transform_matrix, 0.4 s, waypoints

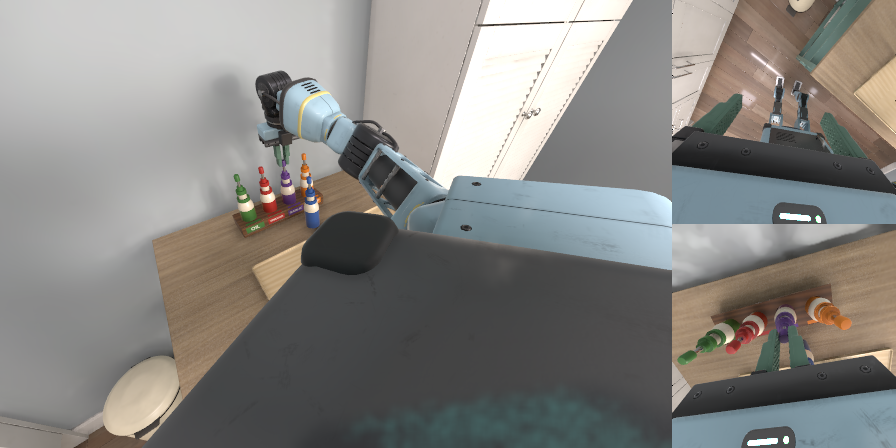R 576 -579 1077, 13 -7 -99, -41 -91 1, 13. L 340 132 1275, 0 0 -100, 0 -100 0, 110. Base. Head -60 42. Camera 91 -72 1420, 37 -64 -67, -87 -50 0
right matrix: 0.901 -0.413 0.131 0.576 -0.408 -0.910 -0.069 -0.579 0.148 0.009 -0.989 1.077; gripper: 0.013
left matrix: 1.000 0.002 0.000 0.340 0.002 -1.000 -0.001 0.132 0.000 0.001 -1.000 1.275; gripper: 0.110
base: 0.000 0.000 0.000
head: -1.049 0.732

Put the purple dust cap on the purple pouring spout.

right matrix: 0.904 -0.411 0.119 0.575 -0.408 -0.912 -0.055 -0.578 0.131 0.001 -0.991 1.060; gripper: 0.000
left matrix: 1.000 0.001 0.000 0.341 0.001 -1.000 -0.001 0.132 0.000 0.001 -1.000 1.274
